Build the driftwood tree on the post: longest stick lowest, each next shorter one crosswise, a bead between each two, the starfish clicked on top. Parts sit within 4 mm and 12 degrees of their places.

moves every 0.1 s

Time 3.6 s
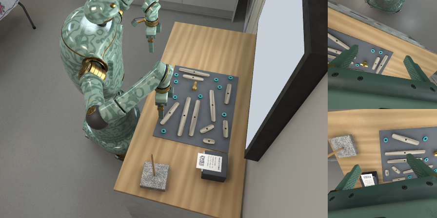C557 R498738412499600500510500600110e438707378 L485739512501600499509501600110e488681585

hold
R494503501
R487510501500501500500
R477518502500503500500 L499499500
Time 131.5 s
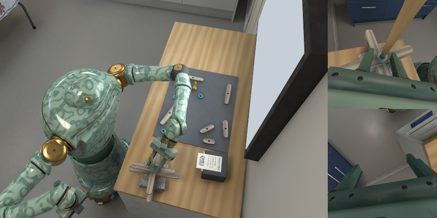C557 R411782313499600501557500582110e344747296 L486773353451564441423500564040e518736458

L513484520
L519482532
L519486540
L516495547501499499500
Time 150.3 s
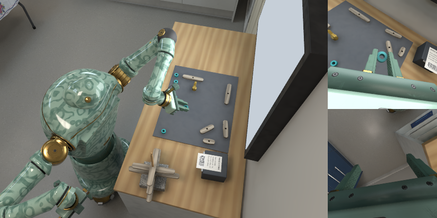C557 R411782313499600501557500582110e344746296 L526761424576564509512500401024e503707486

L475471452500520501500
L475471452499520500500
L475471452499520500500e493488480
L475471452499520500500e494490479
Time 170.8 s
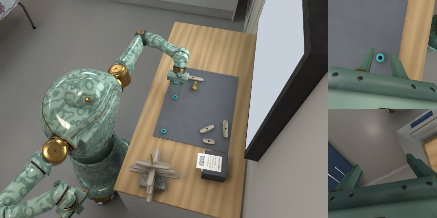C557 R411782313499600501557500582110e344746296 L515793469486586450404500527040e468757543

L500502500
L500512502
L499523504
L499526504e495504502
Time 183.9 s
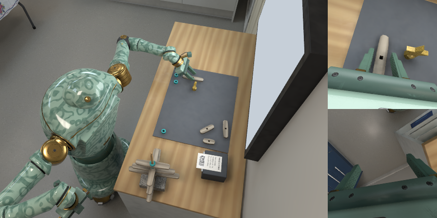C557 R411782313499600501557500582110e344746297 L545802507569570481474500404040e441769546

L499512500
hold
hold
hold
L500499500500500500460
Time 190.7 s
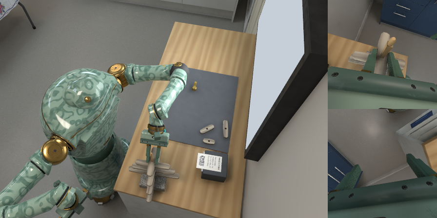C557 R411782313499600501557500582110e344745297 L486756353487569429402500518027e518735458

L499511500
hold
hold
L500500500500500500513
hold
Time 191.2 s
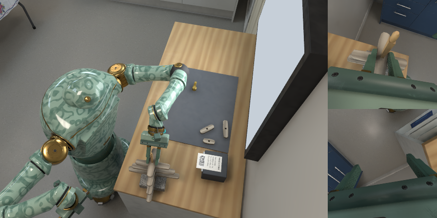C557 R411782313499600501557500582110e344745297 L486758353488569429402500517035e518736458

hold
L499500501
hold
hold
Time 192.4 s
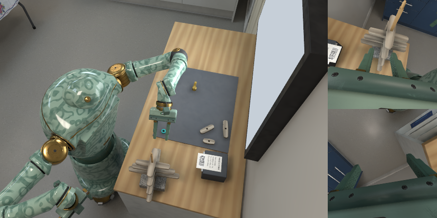C557 R411782313499600501557500582110e344745297 L497749380489571430401500515040e518735482

L526499551504496500500
L524501552504496500500
L522503552504496500500
L521505553504496500500e479506546
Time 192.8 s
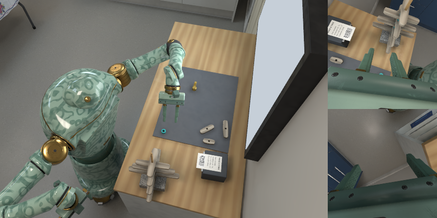C557 R411782313499600501557500582110e344745297 L507750402494574433400500509040e512739502

L520507553504496500500
L518508553504496500500
L516509554504496500500
L514511555504496500500
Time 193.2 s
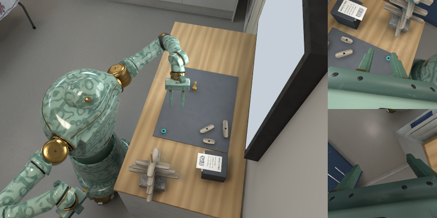C557 R411782313499600501557500582110e344746297 L515753424498577436400500503040e501743520

L512513554503496500500
L510515554504496500500
L508517554504496500500
L507518554504496500500
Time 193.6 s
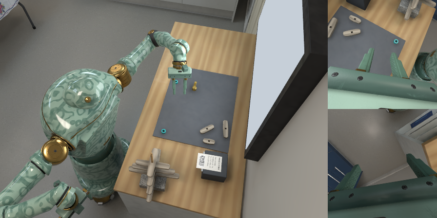C557 R411782313499600501557500582110e344746297 L519760447502579439400500497040e487750534

L505519554504496500500
L502521553504496500500
L500523553504496500500e461513517
L499524552504496500500
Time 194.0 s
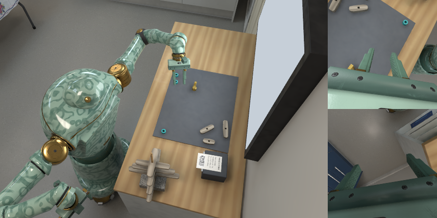C557 R411782313499600501557500582110e344746297 L520769469505582443400500491040e470755543

L498525551504496501500
L496526551504496501500
L495527549504496500500
L494531543503497500500e467504504
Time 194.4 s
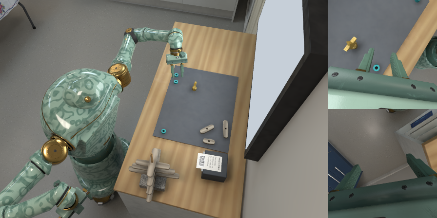C557 R411782313499600501557500582110e344745297 L518781490508585447401500486040e453757547

L495533535503498501500e476506502
L497530523502498501500
L498525511501499500500
L499514504
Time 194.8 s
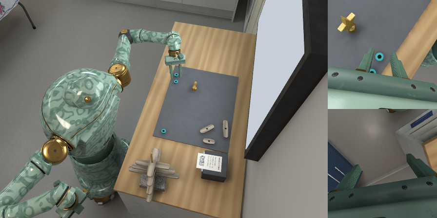C557 R411782313499600501557500582110e344745297 L517793499508586449401500484040e445759547

hold
hold
hold
L500513500
L500526501
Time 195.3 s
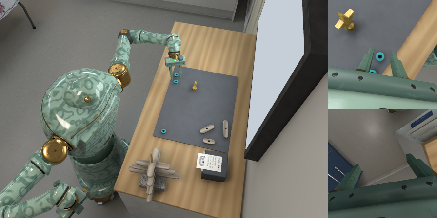C557 R411782313499600501557500582110e344745297 L517797499508586449401500484040e444759547

L500528501
L500521500e499508499
L500511500e500507499
Le499502500
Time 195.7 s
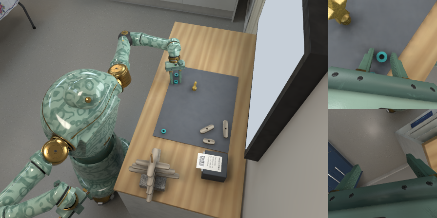C557 R412782313499600501557500582110e344746297 L518805499508586449401500484040e443762547

L499500501
hold
L500500500
hold
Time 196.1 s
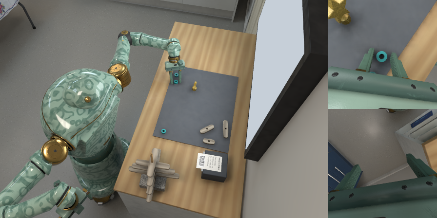C557 R411782313499600501557500582110e344746297 L518805499508586449401500484040e443762547

L500499500500500500460
hold
hold
hold
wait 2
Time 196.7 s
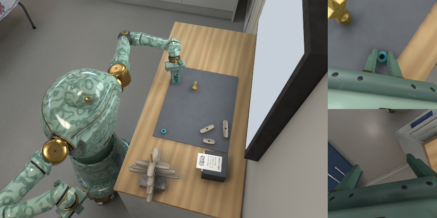C557 R411782313499600501557500582110e344746297 L518805499508586449401500484024e443761547

L500486497
L501471492
L503463480500501500500
L504462469500503500500e524496499
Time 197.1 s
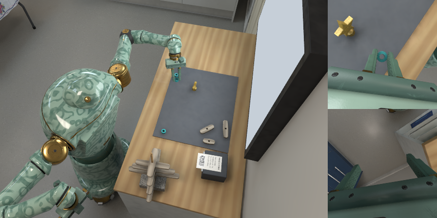C557 R411782313499600501557500582110e344746297 L518793493508586449401500485024e446759547

L506465459500506500500e535497497
L506469454499508500500e543495493
L506473451499509500500
L504476449499509500500
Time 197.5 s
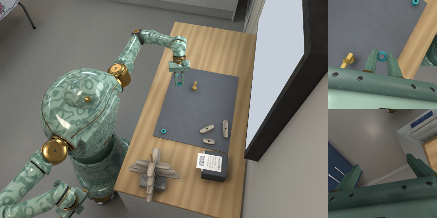C557 R411782313499600501557500582110e344745297 L521780473502586449400500496024e463757545

L503476449499510500500
L501475450499510500500
L499475450499509500500
L498475449500509500500
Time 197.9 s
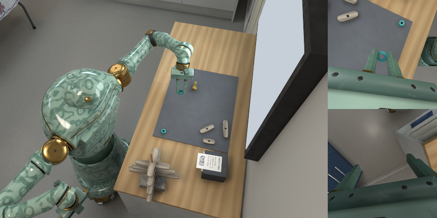C557 R411782313499600501557500582110e344745297 L521769452494586449401499511024e483751536

L496475450500509499500
L494475450499510499500
L492476450499510500500e535481464
L491476450499509500500
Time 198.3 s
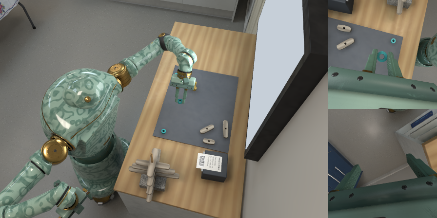C557 R411782313499600501557500582110e344745297 L518759430487586451403500525024e501744521

L490475451499509500500
L488475452499509500500
L486475452499509500500
L484476452499509500500
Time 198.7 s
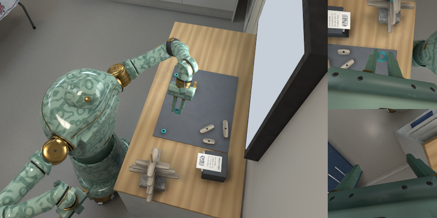C557 R411782313499600501557500582110e344745297 L512748409480586453408499538024e512736501

L483476452499510500500
L481476453499510500500
L480476454499509499500e502478452
L478476454499509499500e498477451
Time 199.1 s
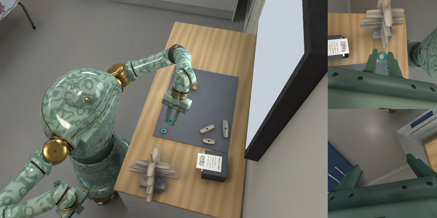C557 R411782313499600501557500582110e344745297 L504738389474586456414500551024e515727480

L477476454499509500500e494478450
L477477454499509500500
L476480454499508500500
L475483455499506500500
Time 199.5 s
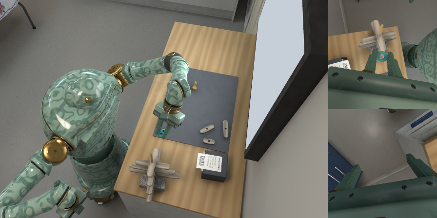C557 R411782313499600501557500582110e344746297 L494729369468586460421499562024e511718457

L476491456499504500500
L479499460
L485508472
L492512484
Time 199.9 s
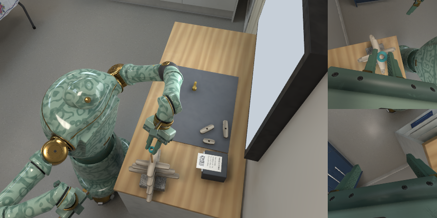C557 R411782312499600501557500582110e344746297 L485730354467586461423500564024e505715441

L497509494
hold
hold
hold
L500502501
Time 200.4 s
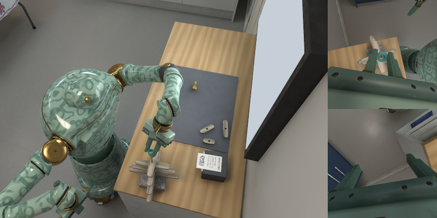C557 R411782313499600501557500582110e344746297 L485732353467586460423500564024e505717440

L500505502
L500509502
L499511501
L500508501
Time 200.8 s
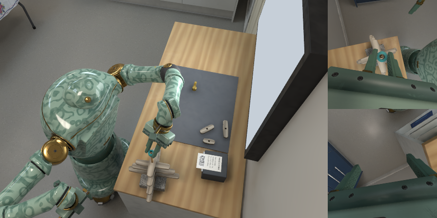C557 R411782313499600501557500582110e344746297 L485735354467586460423500564024e507719441

hold
hold
L499501500
L499502500
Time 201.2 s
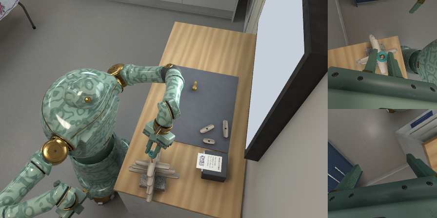C557 R411782313499600501557500582110e344746297 L485736354467586460423500564024e507719441

L499502500
hold
hold
hold
L500515501
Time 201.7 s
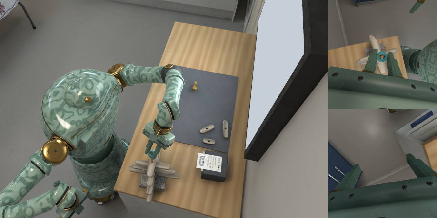C557 R411782313499600501557500582110e344746297 L485737353467586460423500564024e508720441

L500529501
L500536501
L499534501
L499526501
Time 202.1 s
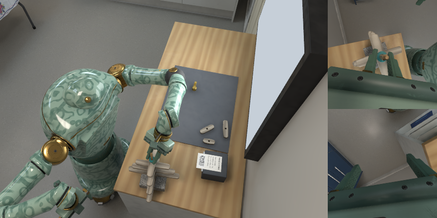C557 R411782313499600501557500582110e344746297 L485752353467586460423500563024e512728443

L500517501
L500509501
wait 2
L499499500500500500500
hold
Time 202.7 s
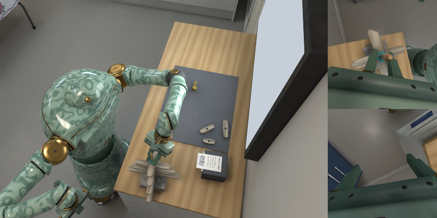C557 R411782313499600501557500582110e344746297 L486755353467585460423500563024e513731444

hold
hold
L500500501500500500516
hold
hold
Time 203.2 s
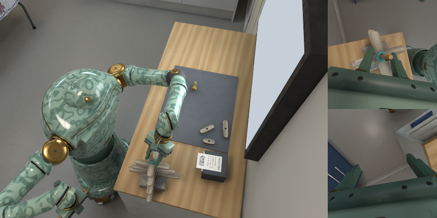C557 R411782313499600501557500582110e344746297 L486755354467585460423500563040e513731444

hold
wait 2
L507492509500501500500
L515485519
L526484528500499500500
